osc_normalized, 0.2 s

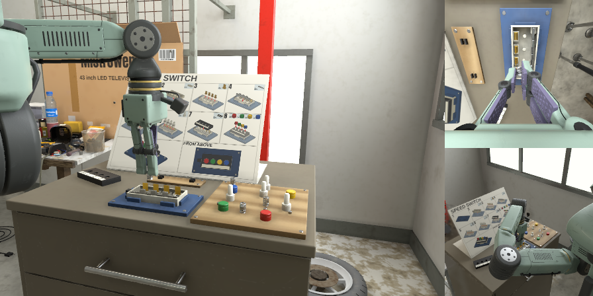R 584 71 66, 2 0 -100, -98 -18 -2, 9. Base. Camera 81 -338 246, 88 42 -22, 44 -90 1

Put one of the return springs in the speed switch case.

[-0.054, 0.072, -0.057, 0.000, 0.000, 0.000, 0.89, 0.000, 0.000, 0.000]
